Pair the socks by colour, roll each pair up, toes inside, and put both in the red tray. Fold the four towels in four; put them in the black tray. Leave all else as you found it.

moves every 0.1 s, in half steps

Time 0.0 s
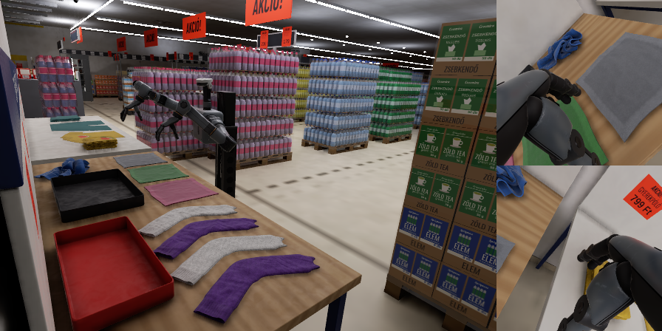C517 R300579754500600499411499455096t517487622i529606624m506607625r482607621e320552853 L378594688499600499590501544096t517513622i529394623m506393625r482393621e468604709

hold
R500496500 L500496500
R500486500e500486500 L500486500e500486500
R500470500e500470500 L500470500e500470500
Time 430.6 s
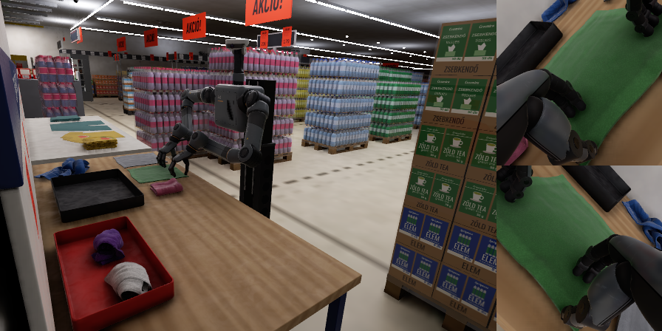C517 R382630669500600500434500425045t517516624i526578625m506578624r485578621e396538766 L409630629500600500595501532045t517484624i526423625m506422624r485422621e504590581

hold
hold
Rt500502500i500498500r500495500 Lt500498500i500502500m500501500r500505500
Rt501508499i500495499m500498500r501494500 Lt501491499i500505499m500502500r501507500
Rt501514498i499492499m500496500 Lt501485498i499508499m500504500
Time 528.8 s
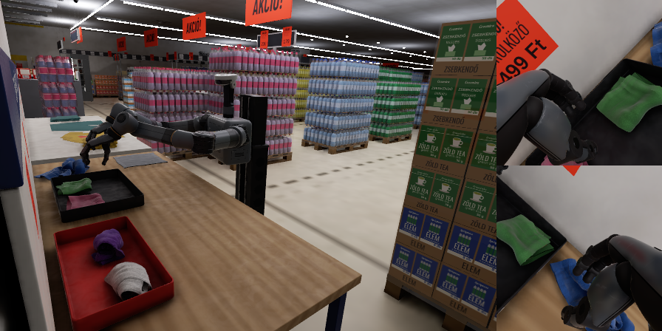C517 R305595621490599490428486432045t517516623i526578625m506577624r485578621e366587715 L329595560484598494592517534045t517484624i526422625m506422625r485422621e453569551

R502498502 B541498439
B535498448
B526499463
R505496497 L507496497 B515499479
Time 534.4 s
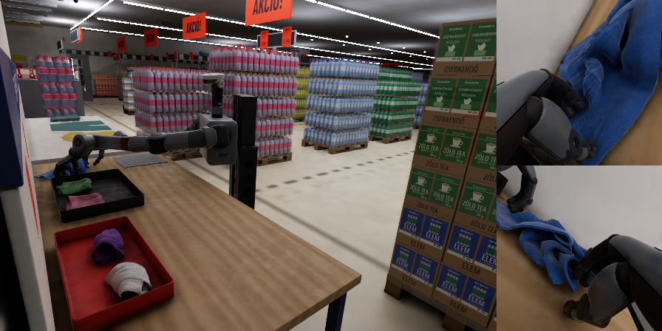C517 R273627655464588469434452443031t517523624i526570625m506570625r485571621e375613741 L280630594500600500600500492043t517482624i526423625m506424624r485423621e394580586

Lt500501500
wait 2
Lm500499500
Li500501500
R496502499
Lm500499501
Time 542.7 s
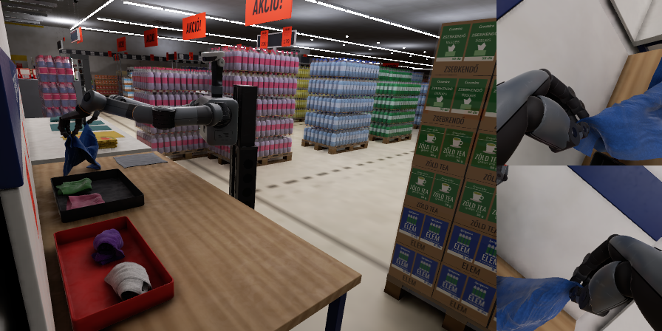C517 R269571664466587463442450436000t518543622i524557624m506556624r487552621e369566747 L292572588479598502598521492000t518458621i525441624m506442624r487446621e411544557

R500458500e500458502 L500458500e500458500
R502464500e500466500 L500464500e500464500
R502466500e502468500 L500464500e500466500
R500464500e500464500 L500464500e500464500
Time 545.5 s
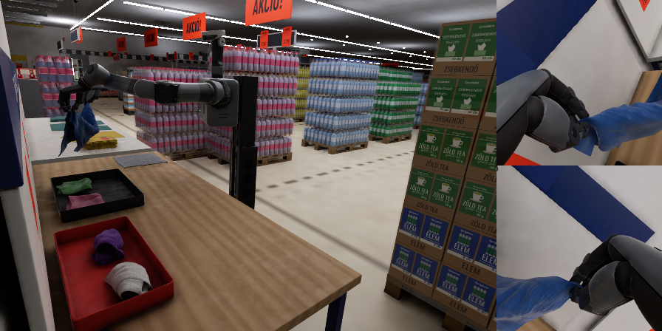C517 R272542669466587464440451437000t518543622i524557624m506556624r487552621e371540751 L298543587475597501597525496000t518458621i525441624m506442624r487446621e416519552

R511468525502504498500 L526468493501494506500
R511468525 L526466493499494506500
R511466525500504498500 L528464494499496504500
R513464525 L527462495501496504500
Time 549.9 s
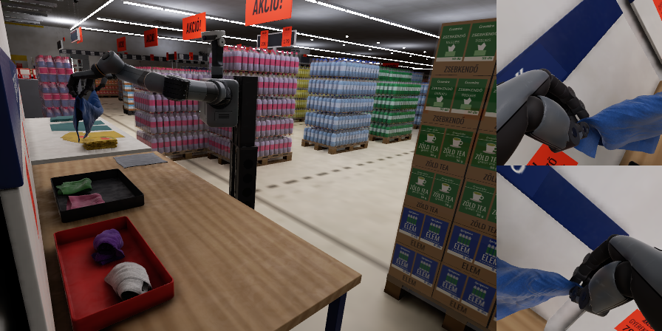C517 R277527680465588468435453440000t518543622i524557624m506556624r487552621e375533759 L310527584466594498594534504000t517458621i525441624m506443624r487446621e427514544

hold
hold
hold
hold
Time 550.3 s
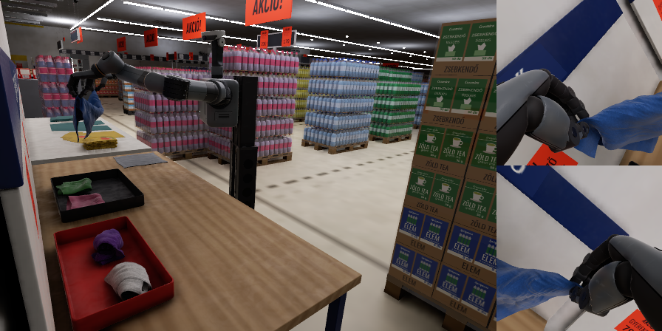C517 R277527680465588468435453440000t518543622i524557624m506556624r487552621e375533759 L310527584466594498594534504000t517458621i525441624m506443624r487446621e427514544

hold
hold
hold
hold
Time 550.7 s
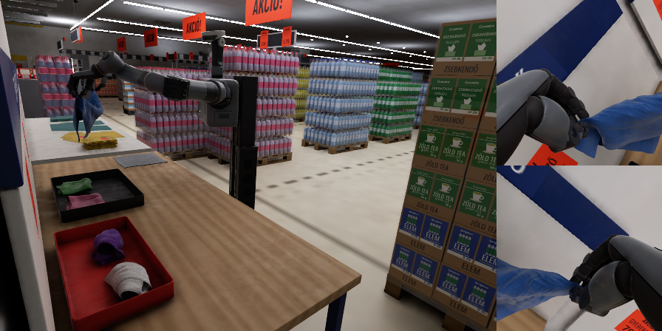C517 R277527680465588468435453440000t518543622i524557624m506556624r487552621e375533759 L310527584466594498594534504000t517458621i525441624m506443624r487446621e427514544

hold
hold
hold
hold
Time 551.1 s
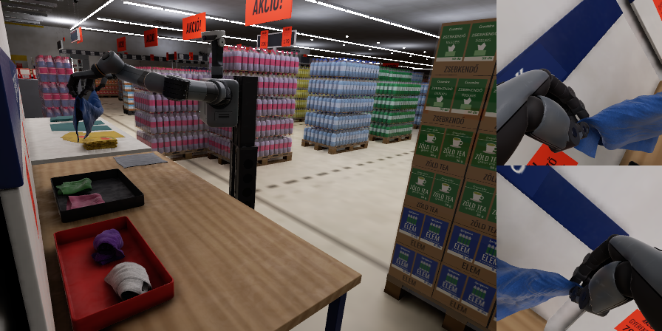C517 R277527680465588468435453440000t518543622i524557624m506556624r487552621e375533759 L310527584466594498594534504000t517458621i525441624m506443624r487446621e427514544

hold
hold
hold
hold
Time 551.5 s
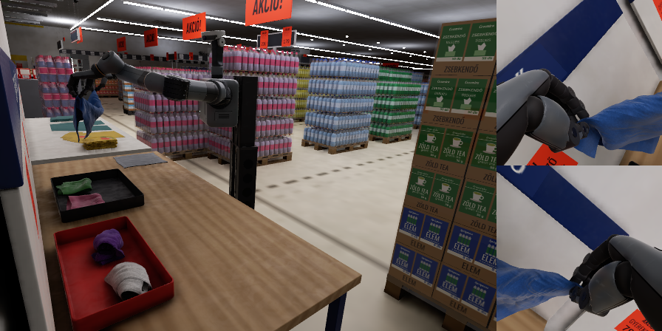C517 R277527680465588468435453440000t518543622i524557624m506556624r487552621e375533759 L310527584466594498594534504000t517458621i525441624m506443624r487446621e427514544

hold
hold
hold
B500500501
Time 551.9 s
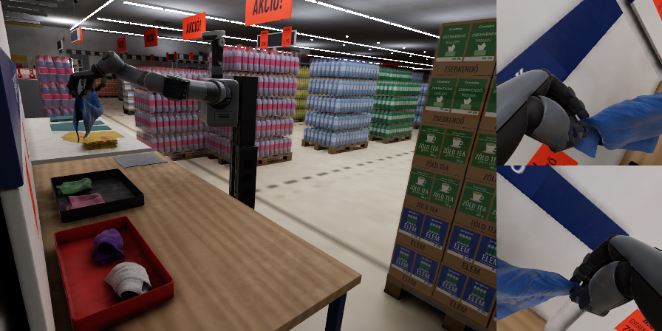C517 R277527680465588468435453440000t518543622i524557624m506556624r487552621e375533759 L310527584466594498594534504000t517458621i525441624m506443624r487446621e427514544

B495500509
B485500524
R505498497 L507496497502498500500 B474499540
B466499548
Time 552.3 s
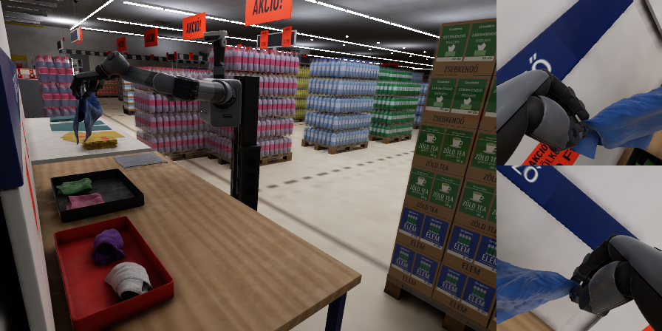C517 R280528667469588465440453435000t518543622i524557624m506556624r487552621e374533753 L321528574467594496594533512000t517458621i525441624m506443624r487446621e443514544

R515488497 L515492497 B461499553
R508494502 L508496502 B460499556
B462499557
B468499549
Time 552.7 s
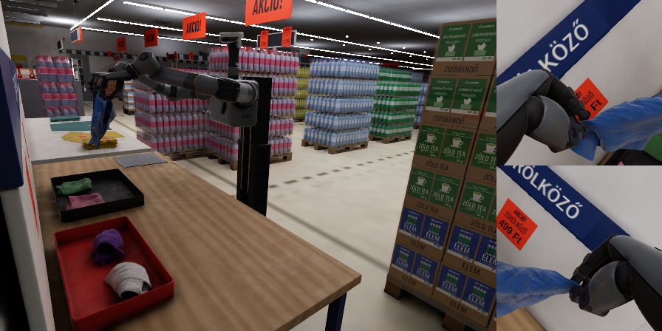C517 R301527641475588460453453425000t518543622i524557624m506556624r487552621e375533742 L358527556467594490589534529000t517458621i525441624m506442624r487446621e481514548

B476500536
R496502499 L496502499 B487500519
R493502503 L491502502
R489506506
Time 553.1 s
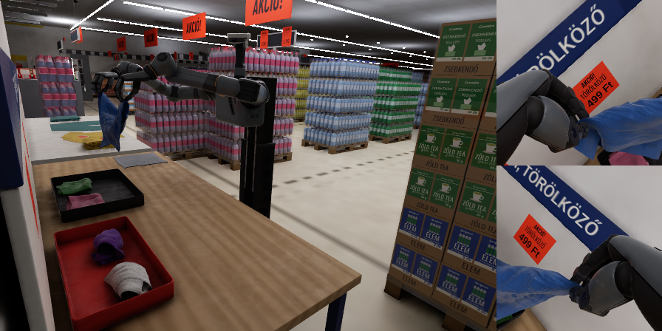C517 R310526632477588458459453422000t518543622i524557624m506556624r487552621e377533738 L373527552468594488587535535000t517458621i525441624m506442624r487446621e496514552

L489504502498500498500
hold
hold
hold
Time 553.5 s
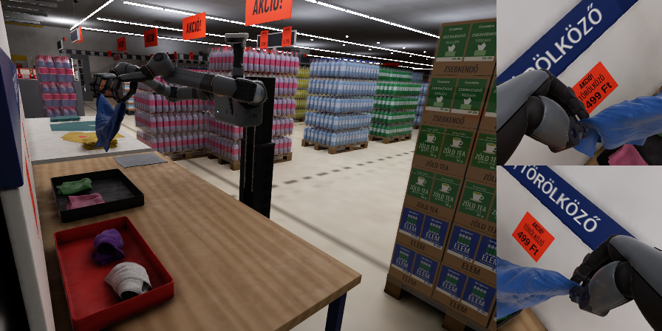C517 R309527632478588458458453422000t518543622i524557624m506556624r487552621e376533738 L371527552469594487588534535000t517458621i525441624m506442624r487446621e495514552

hold
hold
hold
hold
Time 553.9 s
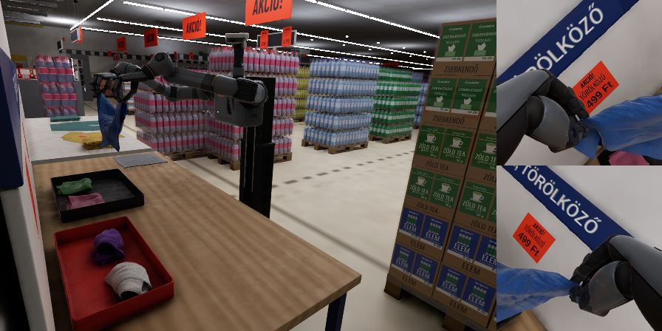C517 R309527632478588458459453422000t518543622i524557624m506556624r487552621e376533738 L371527552469594487587534535000t517458621i525441624m506442624r487446621e496514552

hold
hold
hold
hold
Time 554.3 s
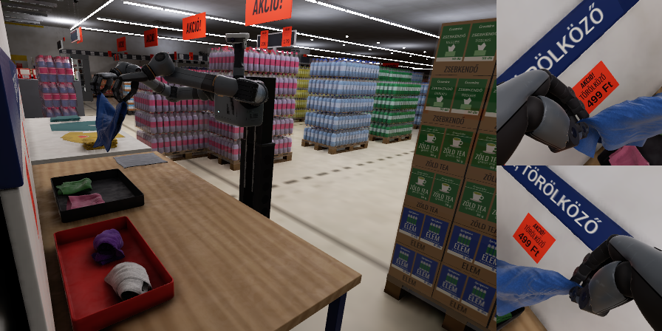C517 R309527631478588458459453422000t518543622i524557624m506556624r487552621e376533738 L372527551469594487587534535000t517458621i525441624m506442624r487446621e496514552

hold
hold
hold
R516500499502500500500 L522500494500502500500
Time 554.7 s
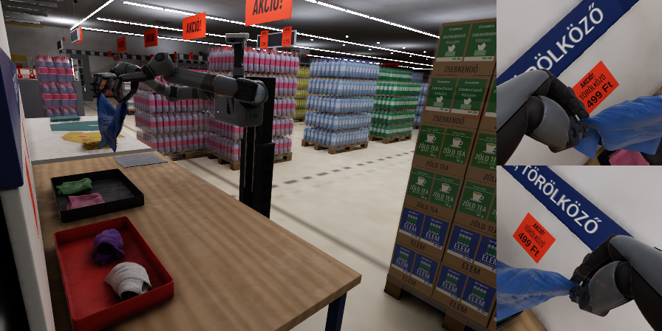C517 R309527631478588458459453422000t518543622i524557624m506556624r487552621e376533738 L372527551469594487587534535000t517458621i525441624m506442624r487446621e495514552

R531504498502500498500 L539504488500504498500
R539504500503500496500 L550504484500504498500
R539502500505500497500 L550504484502504498500
R537502499504498499500 L548504485503504496500
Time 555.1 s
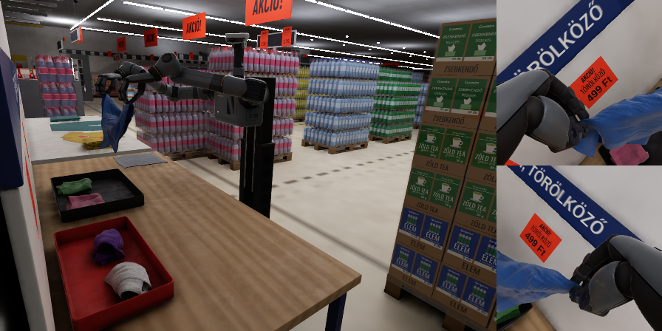C517 R316528631479590461458455421000t518543622i524557624m506556624r487552621e378532741 L381528549469594488589533532000t517458621i525441624m506442624r487446621e505514551

R535506499504498499500 L546506485501504496500
R533506499 L546504485500504498500
R535504499503500496500 L546504485500504498500
R537504497505500497500 L548502485501506496500
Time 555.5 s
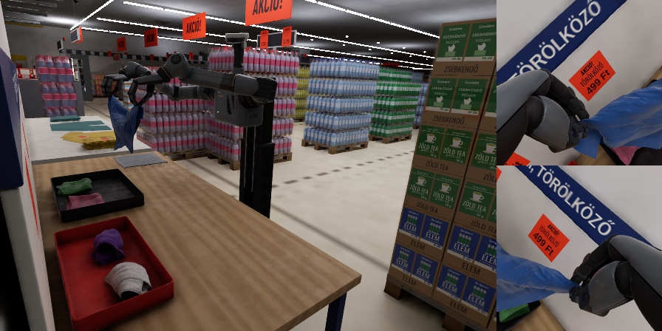C517 R324529631481591463458458420000t518543622i524557624m506556624r487552621e379532744 L391529545471595490590531530000t517458621i525441624m506442624r487446621e516512551

R537504497504500499500 L548504485
R537504499504498499500 L546506485502504498500
R535504499505498497500 L546506485503504496500
R535504499 L546504485501504496500
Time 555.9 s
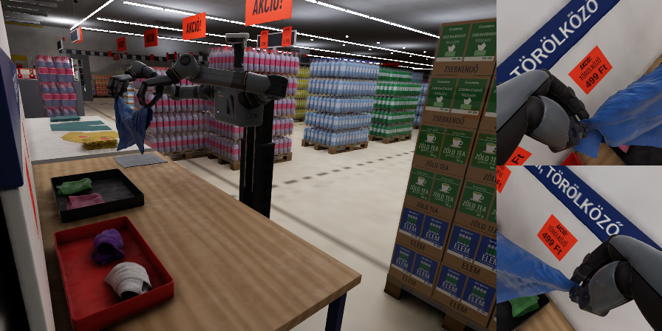C517 R332530631482592466458461418000t518543622i524557624m506556624r487552621e380531745 L402531542472596492592529527000t517458621i525441624m506442624r487446621e527509554

R535504499503500496500 L546504485500504498500
R535504499505500497500 L548502485500504498500
R537504499 L548504485501504496500
R537504499504498499500 L546504485503506496500
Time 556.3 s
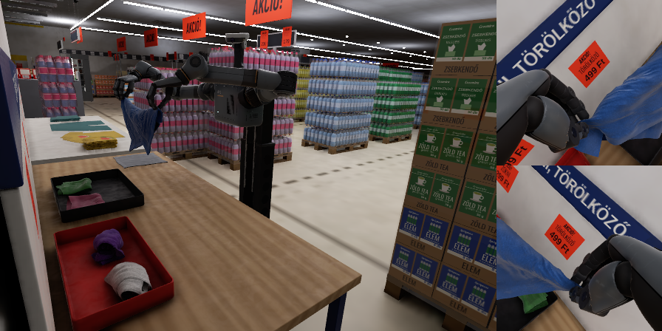C517 R340532631483593468457464417000t518543622i524557624m506556624r487552621e380530747 L412532539474596493593527524000t517458621i525441624m506443624r487446621e536505558

R533504499 L544504487
R518504500502500498500 L526502491500502498500
R506502501
hold
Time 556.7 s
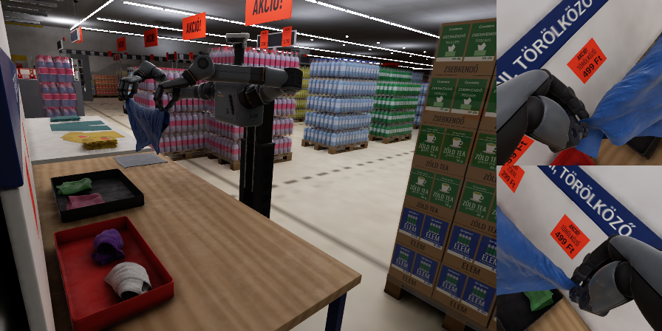C517 R345532631484594470457466416000t518543622i524557624m506556624r487552621e381530748 L418532537475597494594526522000t517458621i525441624m506443624r487446621e541503560

R498500500 L498500500
hold
hold
hold
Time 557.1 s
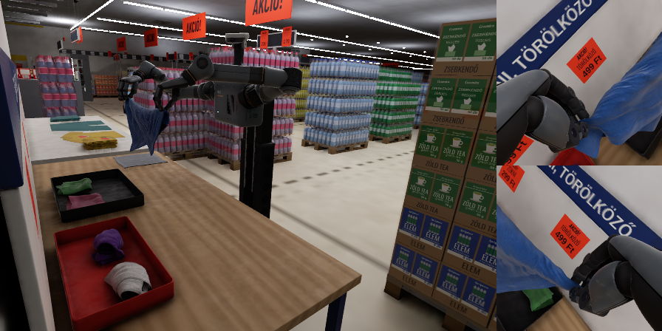C517 R344532631484594470457466416000t518543622i524557624m506556624r487552621e381530748 L418532537475597494594526522000t517458621i525441624m506443624r487446621e541503560

hold
hold
hold
hold
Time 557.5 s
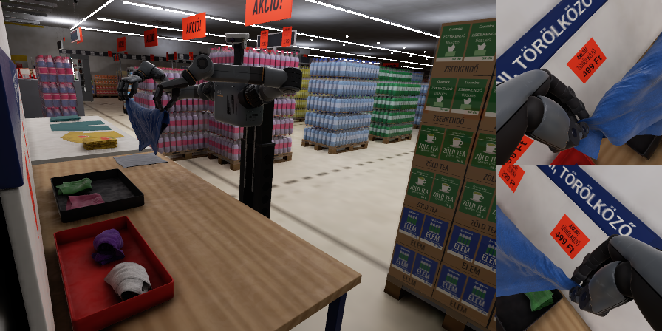C517 R344532631484594470457466416000t518543622i524557624m506556624r487552621e381530748 L418532537475597494594526522000t517458621i525441624m506443624r487446621e541503560

hold
hold
hold
hold
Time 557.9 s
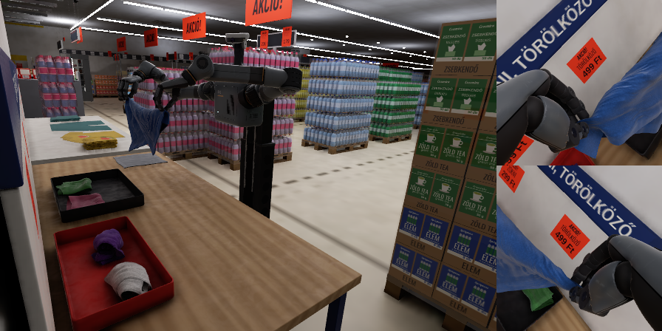C517 R344532631484594470457466416000t518543622i524557624m506556624r487552621e381530748 L418532537475597494594526522000t517458621i525441624m506443624r487446621e541503560

hold
hold
hold
hold
